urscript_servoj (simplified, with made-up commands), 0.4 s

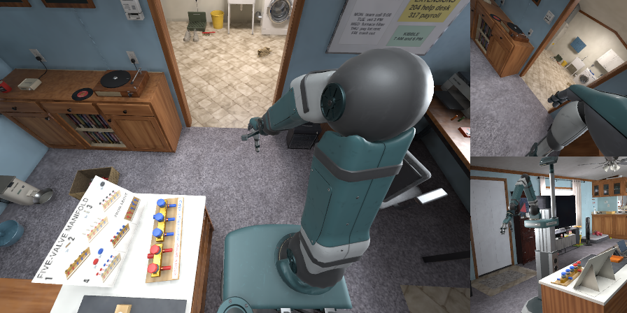R joints -9 15 131 -3 0, 520 92 1244, 0 0 -100, 99 16 0, 96, tips 15 -12 123, 24 106 124, 6 106 125. Torso joints 921. Base. Head 0 56. Camera 11 173 1864, 56 0 -83, 0 -100 0
servoj([-0.1645, 0.2673, 2.2829, -0.0566, -0.0010])
rq_move(0)
set_thumb([0.015, -0.012, 0.123])
set_index([0.024, 0.106, 0.124])
set_middle([0.006, 0.106, 0.125])
set_torso([0.921])
set_base([0.000, 0.000, 0.0000])
set_head([-0.0008, 0.9798])

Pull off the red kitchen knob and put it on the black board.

servoj([-0.1671, 0.2679, 2.2819, -0.0564, 0.0009])
set_base([0.000, 0.000, 0.0781])
set_head([-0.0037, 0.9798])
